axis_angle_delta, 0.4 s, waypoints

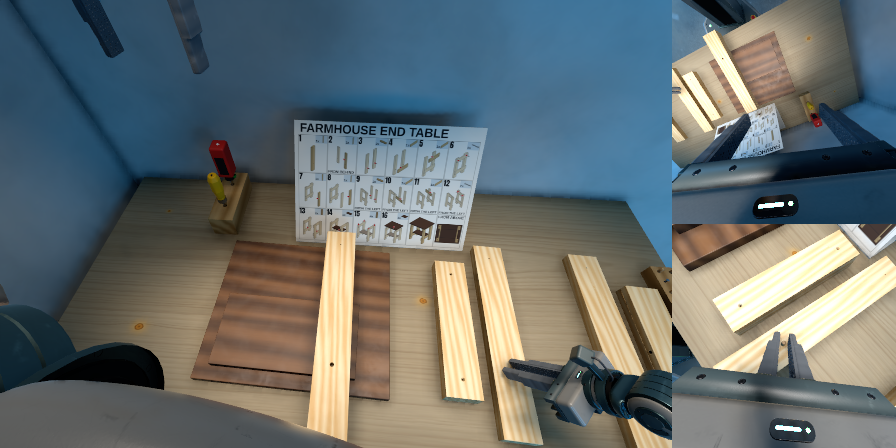R 412 -280 52, 25 44 -86, 87 -50 0, 15. L 469 399 590, 0 0 -100, 0 100 0, 128. Base. Head 19 53. Camera 124 24 802, 57 19 -80, 32 -95 0

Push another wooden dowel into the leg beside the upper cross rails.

right position: 0.1 0.1 2.0; rotation: -0.77 0.64 0.05 0.1
left position: 0.0 0.0 0.0; rotation: 0.90 0.41 0.13 0.2
base: 0.0 -0.1 0.0
